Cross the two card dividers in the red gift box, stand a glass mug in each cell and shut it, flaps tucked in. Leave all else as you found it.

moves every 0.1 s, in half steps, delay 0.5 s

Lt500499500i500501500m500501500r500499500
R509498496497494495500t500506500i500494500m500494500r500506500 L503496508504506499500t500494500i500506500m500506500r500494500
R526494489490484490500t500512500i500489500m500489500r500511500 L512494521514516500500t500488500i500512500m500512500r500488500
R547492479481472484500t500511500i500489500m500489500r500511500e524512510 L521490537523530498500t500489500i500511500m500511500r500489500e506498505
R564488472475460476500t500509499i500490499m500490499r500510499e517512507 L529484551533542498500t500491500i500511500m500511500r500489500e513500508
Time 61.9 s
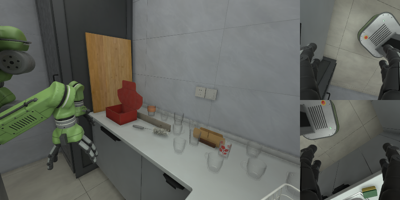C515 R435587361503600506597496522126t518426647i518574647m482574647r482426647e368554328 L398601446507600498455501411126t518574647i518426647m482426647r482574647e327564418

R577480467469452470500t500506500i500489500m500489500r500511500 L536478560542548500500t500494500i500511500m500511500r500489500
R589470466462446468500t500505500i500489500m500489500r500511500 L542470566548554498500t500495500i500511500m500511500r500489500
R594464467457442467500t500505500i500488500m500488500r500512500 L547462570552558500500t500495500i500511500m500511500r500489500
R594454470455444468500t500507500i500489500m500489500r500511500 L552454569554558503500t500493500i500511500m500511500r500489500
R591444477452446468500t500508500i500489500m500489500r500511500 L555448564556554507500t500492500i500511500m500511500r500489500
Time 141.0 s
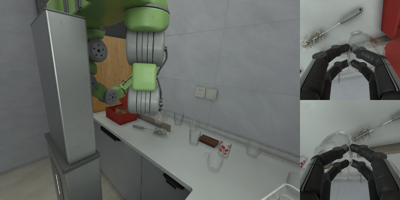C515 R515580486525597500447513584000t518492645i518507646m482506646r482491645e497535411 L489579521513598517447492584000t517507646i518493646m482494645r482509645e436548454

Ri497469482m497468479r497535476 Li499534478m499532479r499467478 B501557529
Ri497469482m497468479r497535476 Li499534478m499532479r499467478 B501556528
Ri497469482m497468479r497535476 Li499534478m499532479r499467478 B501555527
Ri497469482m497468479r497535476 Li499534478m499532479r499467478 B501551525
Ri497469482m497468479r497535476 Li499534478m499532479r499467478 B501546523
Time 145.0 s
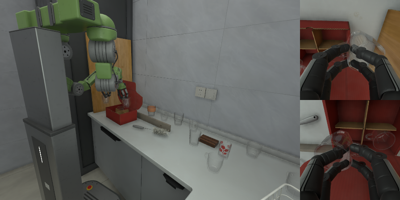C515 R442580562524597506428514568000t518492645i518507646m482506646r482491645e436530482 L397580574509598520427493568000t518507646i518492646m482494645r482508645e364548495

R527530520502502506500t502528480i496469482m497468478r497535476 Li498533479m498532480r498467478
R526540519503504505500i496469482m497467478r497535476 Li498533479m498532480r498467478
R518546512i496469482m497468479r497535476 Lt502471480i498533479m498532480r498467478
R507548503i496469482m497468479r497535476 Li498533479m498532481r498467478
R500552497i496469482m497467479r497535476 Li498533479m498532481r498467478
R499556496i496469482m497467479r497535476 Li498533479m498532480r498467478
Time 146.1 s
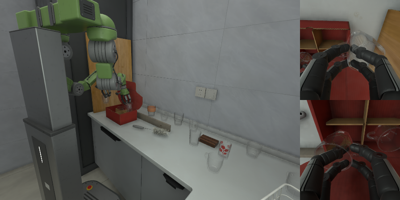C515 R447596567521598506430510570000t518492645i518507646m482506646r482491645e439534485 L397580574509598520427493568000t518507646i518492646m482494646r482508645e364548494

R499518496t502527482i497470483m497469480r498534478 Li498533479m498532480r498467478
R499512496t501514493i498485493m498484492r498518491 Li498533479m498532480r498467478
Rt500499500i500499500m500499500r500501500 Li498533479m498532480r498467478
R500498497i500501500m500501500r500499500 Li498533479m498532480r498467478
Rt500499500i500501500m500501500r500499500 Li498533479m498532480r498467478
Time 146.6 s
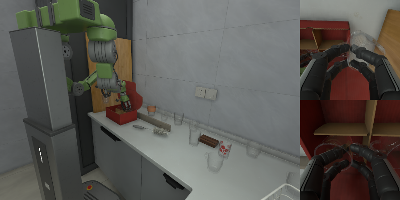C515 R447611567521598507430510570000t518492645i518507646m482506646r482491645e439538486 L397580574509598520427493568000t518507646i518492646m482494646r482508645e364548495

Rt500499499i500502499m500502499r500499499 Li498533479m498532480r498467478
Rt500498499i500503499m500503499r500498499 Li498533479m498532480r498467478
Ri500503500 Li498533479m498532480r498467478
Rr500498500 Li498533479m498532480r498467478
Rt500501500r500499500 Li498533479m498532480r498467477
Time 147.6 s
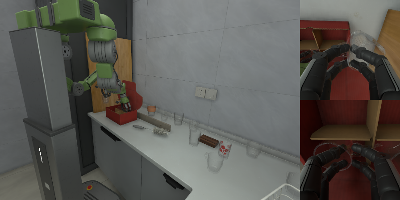C515 R447614567521598507430510570008t518487645i518511646m482510645r482487645e439538486 L397580573509598520427493568000t518507646i518492646m482494646r482508645e364548495

R500484497 Li498533479m498532480r498467477
R500462497 Li498533479m498532480r498467477
R498444494 L509496491i498533479m498532480r498467477
R494432487m500499500 L523496484i498533479m498532480r498467477
R488430467t500494501i500508500m500508500r500494501 L539496475i498533479m498532480r498467477
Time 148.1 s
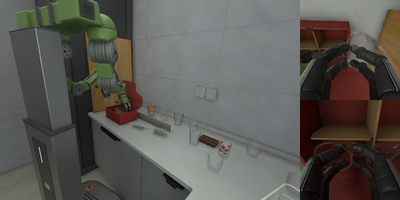C515 R447614567521598507430510570006t518489645i518511646m482511646r482487645e439538486 L397580573509598520427493568000t518507646i518492646m482494646r482508645e364548495

R487430440498502501500t500491501i500510500m500510500r500492501e497512451 L550498467500502500500i498533479m497532480r498467477
R503450412e507526427 L555498463t503471479i498533479m497532480r498467477e507500495
R531480392500504500500m500505500r500496500 L556498465i497533479m497532480r498467477
R551500382500506500500r500498500 L548498471501502502500i497533479m497532480r498467477
R557506381498506501500t500499500 L535496477i497533479m497532480r498467477
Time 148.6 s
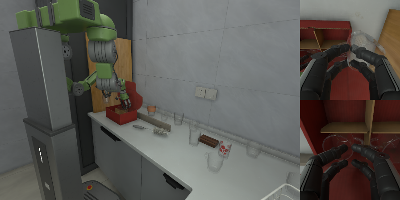C515 R446603566521598507430510570006t518489645i518511646m482510646r482488645e439537484 L399580572509598520427493568000t518507646i518492646m482494646r482508645e365548494

R555506380498506501500m500501500 L521496485t502471479i497533479m497532480r498467477
R555506380500506500500 Li498533479m497532480r498467477
R555504380500506500500 Li498533479m497532480r498467477
R555504380497506500500 Li498533479m498532480r498467477
R561506385499508498500 Li498533479m498532480r498467477
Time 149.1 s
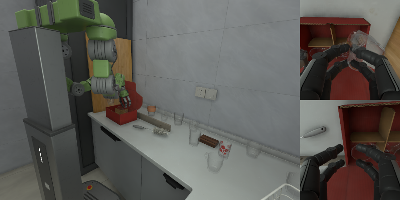C515 R451593543520598508431508572024t518480646i518521646m482520646r482480646e442544461 L413580564509598520428492569000t518507646i518492646m482494646r482508645e368547492

R572508395500508500500 L500498500502500499500i498533479m498532480r498467477
R585510437500508500500 Li498533479m498532480r498467477
R598512499500508500500 Li498533479m498532480r498467477
R599514552500508500500 L500498500i498533479m498532480r498467477
R592512584499508498500e551510603 Li498533479m498532480r498467477
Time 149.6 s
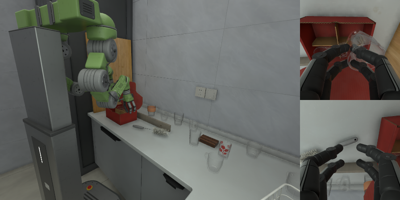C515 R464594514519598508435507575025t518479646i518521646m482521646r482480646e444548431 L416580563509598520429492570000t518507646i518492646m482494646r482508645e368547492

R587510598500506497500e559502607 Li498533479m498532480r498467477
R586508593502506499500 Li498533479m498532480r498467477
R595504560504506499500 Li498533479m498532480r498467477
R605504513504508499500 Li498533479m498532480r498467477
R601502462503508498500 Li498533479m498532480r498467477
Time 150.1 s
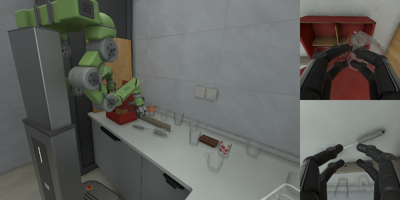C515 R489597502519598507440505580025t518479646i518521646m482521646r482480646e444550430 L416580562510597520429492570000t518507646i518492646m482494646r482508645e368547492

R585498420503506498500 Li498533479m498532480r498467477
R573498396502506499500 Li498533480m498532480r498467478
R568498388502506499500 Li498533480m498532480r498467478
R563498389502506499500 Li498533479m498532480r498467477
R564498390500506500500 Li498533479m498532480r498467477
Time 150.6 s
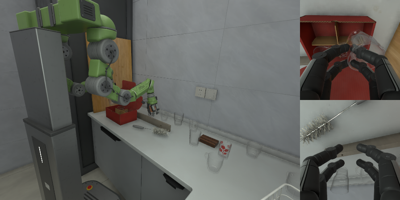C515 R515599520519598507446505584025t518479646i518521646m482521646r482480646e460548453 L416580563509597520429493570000t518507646i518492646m482494646r482508645e368548492

R565498392500506500500 Li498533480m498532480r498467478
R564498390500506500500 Li498533480m498532480r498467478
R563496389499506498500 Li498533480m498532480r498467478
R563496389499506498500 Li498533480m498532480r498467478
R565496388500506500500 Li498533480m498532481r498467478
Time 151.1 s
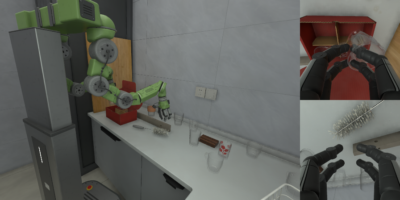C515 R536599494519598508451503587025t518479646i518521646m482521646r482480646e463550443 L416580562509597520429493570000t518507646i518492646m482494646r482508645e368548492

R564498390500506500500 Li498533480m498532481r498467478
R564496390500506500500 Li498533480m498532480r498467478
R564496390500506500500 Li498533480m498532480r498467478
R564496390500506497500 Li498533480m498532480r498467478
R563496391500506497500 Li498533480m498532480r498467478
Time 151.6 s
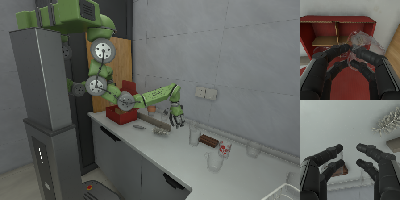C515 R554599464519598508455502589025t518479646i518521646m482521646r482480646e469549436 L416580563509597520429493570000t518507646i518492646m482494646r482508645e368548492

R558496399499506498500 Li498533480m498532480r498467478
R551496410499506498500 Li498533480m498532480r498467478
R539496431500504500500 Li498533480m498532480r498467478
R528496450 Li498533480m498532480r498467478
R516496471499502498500 Li498533480m498532480r498467478
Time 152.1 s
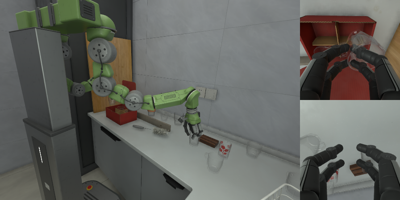C515 R572598434519598508460500592025t518479646i518521646m482521646r482480646e483546429 L416580563509597520429493570000t518507646i518492646m482494646r482508645e368548492

Li498533480m498532480r498467478
R497496500 Li498533480m498532480r498467478
Li498533480m498532480r498467478
Li498533480m498532480r498467478
Li498533480m498532480r498467478
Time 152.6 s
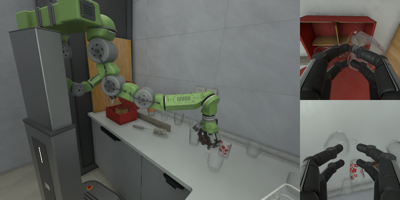C515 R584598414518598508463499593025t518479646i518521646m482521646r482480646e497539420 L416580562509597520429492570000t518507646i518492646m482494646r482508645e368548492

Li498533480m498532480r498467478
R496498501 L494498499i498533480m498532480r498467478
L493498500i498533480m498532480r498467478
Li498533480m498532480r498467478
Li498533480m498532480r498467478
Li498533480m498532480r498467478
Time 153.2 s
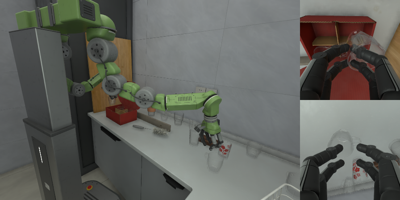C515 R586598411519598508464500593025t518479646i518521646m482521646r482480646e498539419 L416580563509597520429492570000t518507646i518492646m482494646r482508645e368548492

L498502501i498533480m498532480r498467478
L503516508501498502500i498533480m498532480r498467478
L506532513502498503500i498533480m498532480r498467478
L505542511502498503500i498533480m498532480r498467478
L500546507i498533480m498532480r498467478
L498548501i498533480m498532480r498467478
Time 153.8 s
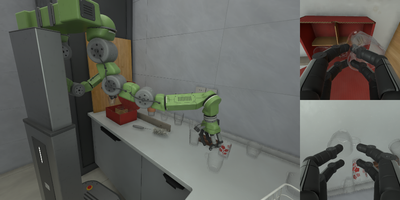C515 R586598411519598508464500593025t518479646i518521646m482521646r482480646e497539419 L416580563509597520429492570000t518507646i518492646m482494646r482508645e368548492

R497500500500498500500 L497550500i498533480m498532480r498467478
R503514500500490500500 L497554500i498533480m498532480r498467478
R507528503500482500500 L496558498t502470479i498533480m498532480r498467478
R508536501500484500500 L498558497i498533480m498532480r498467478
R507540503500490500500 L499552498i498533480m498532480r498467478
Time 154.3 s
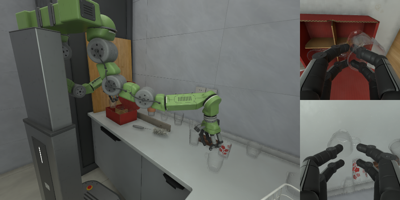C515 R586598411519598508464500593025t518479646i518521646m482521646r482480646e497539419 L417588565507598521428490569000t518507646i518492646m482494646r482508645e369551493

R505540504 L497540500i498533480m498532480r498467478
R505538504500498497500 L497526500i498533480m498532480r498467478
R505532504 L496520498i498533480m498532480r498467478
R501528502 L496516498i498533480m498532480r498467478
R501514502 L497510500i498533480m498532480r498467478
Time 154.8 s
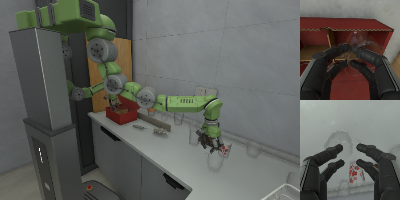C515 R587604412518598509455500589025t518479646i518521646m482521646r482480646e500539419 L417605565507598521428490568000t518507646i518492646m482494646r482508645e367556491

Li498533480m498532480r498467478
Li498533480m498532480r498467478
Rt500502500i500497500m500497500r500503500 Lt501478486i499524487m499524487r499475486
Rt500504500i500496500m500495500r500504500 Lt500493497i500508497m500507497r500492497
Ri500496500r500504500 Lt500501500i500499500m500499500r500501500
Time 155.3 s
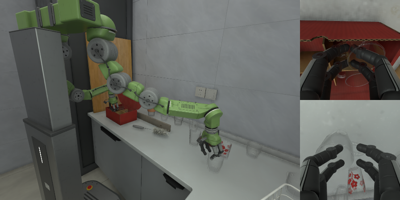C515 R589614413518598510453500588025t518479646i518521646m482521646r482480646e503539419 L417613565507597521428490568000t518507646i518492646m482494646r482508645e367558490

Rt500504500i500496500m500495500r500504500 Lt500501500i500499500m500499500r500501500
Rt500504500i500496500m500495500r500504500 Lt501501500i500499500m500499500r500502500
Ri500496500m500495500r500504500 Lt501501499i500498499m500498499r500502499
Rt500504500i500496500m500495500r500504500 Lt501504500i500496500m500494500r500504500
Rt500504500i500496500m500495500r500504500 Lt500505500i500495500m500493500r500506500
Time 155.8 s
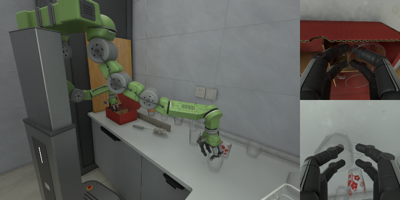C515 R589615413518598510453500588021t518481646i518519646m482519646r482482646e503539419 L417614566507597521428490568000t518507646i518492646m482493646r482509646e367558490

Ri500496500m500495500r500504500 Li500497501m500496501
Rt500504500i500496500m500500499r500504500 Lr500501500
Rt500504500i500495500m500501499r500499500 Lr500499501
Rt501500500i500499499m500498499r500502499
Rt500509495i500484492m500481492r500517492
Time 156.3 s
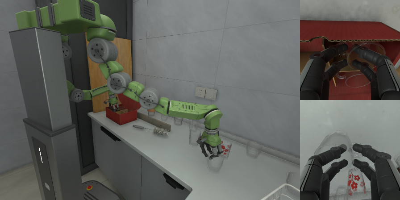C515 R589615413518598510453500588008t518488646i518513646m482511647r482488646e503539419 L417614566507597521428490568008t519512646i518488646m482488646r482513646e367558490

Rt500519489i500471482m500468482r500530483
Rt500526484i500464475m500462475r500536475
Ri500466477r500536476
Rt501524485i500467478m500464476
hold
Rr500535476
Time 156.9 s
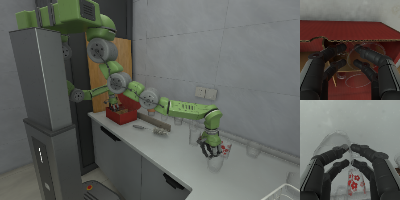C515 R589615413518598510453500588001t518491646i518508646m482508646r482491646e503539419 L417614566507597521428490568014t518515647i518485647m482485647r482515647e367558490

R497494500 L499496498
R497478500 L499480498
R499458498 L497464500
R499438498 L496450498
R496424498e498488501 L494442499
R497406500e503486500 L495438496
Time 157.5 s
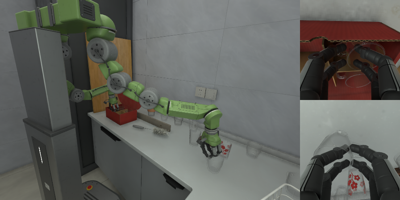C515 R589614413518598510453500588000t518492645i518507645m482507646r482492646e503539419 L417614566507597521428490568014t518515647i518485647m482485647r482515647e367558490

R495394506e502476503 L494442495e502488503
R482400530500498500500 L495452496
R467416558498496501500 L494466499
R453450585498494501500 L494484499
R444480604500492500500
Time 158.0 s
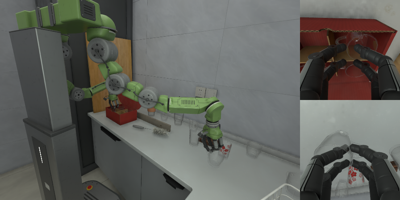C515 R589603413518598510453500588000t518492645i518507645m482507645r482492646e501538419 L417603565507597522428490568014t518515647i518485647m482485647r482515647e367556490

R440496609500490500500 L497500500500500500500
R442496608500492500500
R442498608500492500500 L499498498
R441498611500492500500
R441498611500492500500
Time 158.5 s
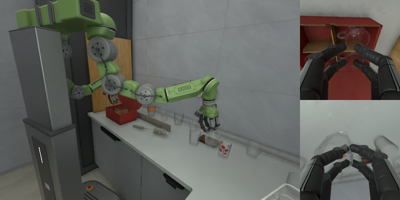C515 R583581425519598509451501587000t518492645i518507645m482507645r482492646e496536424 L416593564507597522428490568014t518515647i518485647m482485647r482515647e368553491

R440496609500492500500
R438498610500490500500
R440498609500490500500
R436496607500492500500
R433496602499492498500
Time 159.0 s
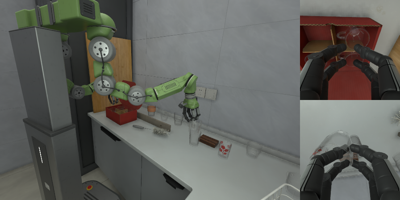C515 R568580454519598510445502583000t518492645i518507645m482507645r482492646e483540435 L416593565507597522428490568014t518515647i518485647m482485647r482515647e368553491

R422496595499492498500t501525485i500468479m500465477
R412496587500492500500
R401496575500492500500
R396496564500492500500e459510507
R391496558500492500500e479510505 Le500496500
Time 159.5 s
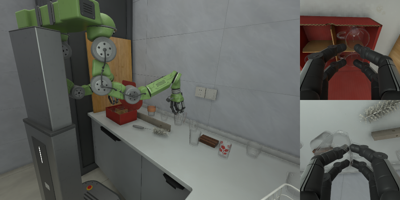C515 R552580484519598510438503579000t518492645i518507645m482507645r482492646e474541444 L416593565507597522428490568014t518515647i518485647m482485647r482515647e368553491

R389498555500490500500e460504502 Le500496500
R390498552500490500500
R390498552500492500500
R388496553500492500500
R388498553498492501500
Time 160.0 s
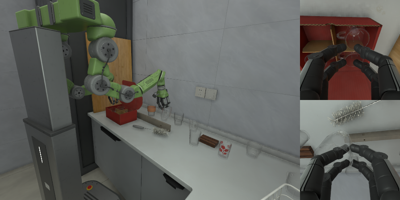C515 R531580505519598510433505574000t518492645i518507645m482507645r482492646e464543448 L416593565507597522428490568014t518515647i518485647m482485647r482515647e368553491

R390498552498492501500
R390498552500492500500
R390496552500492500500
R394496551500492500500
R405496546500492500500
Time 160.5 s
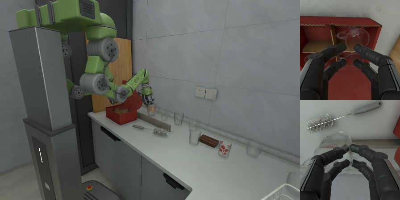C515 R498579521519597511427507568000t518492645i518507645m482507645r482492646e453543449 L416593565507597522428490568014t518515647i518485647m482485647r482515647e368553491

R421498537500494500500i499468479r499536475
R441496527500496500500
R461496518e491500521
R480498507 Le501500502
hold
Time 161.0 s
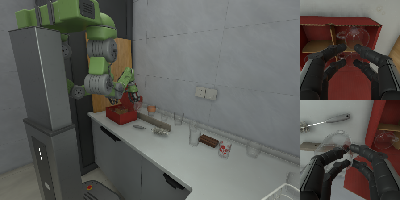C515 R468579536520597511423508563000t518492645i518507645m482507645r482492646e447540455 L416593565507597522428490568014t518515647i518485647m482485647r482515647e368553491

hold
hold
R500496497500498500500
hold
B499504498
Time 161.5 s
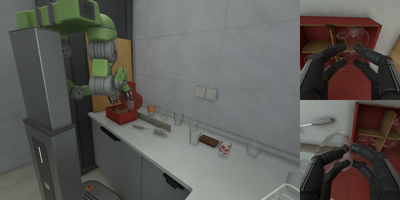C515 R454580543520597511421509560000t518492645i518507645m482507645r482492646e443538461 L416593565507597522428490568014t518515647i518485647m482485647r482515647e368553491

B498514493
B496528487
Ri499468480m499466478r499536475 B493540482
B492548478
B492552477
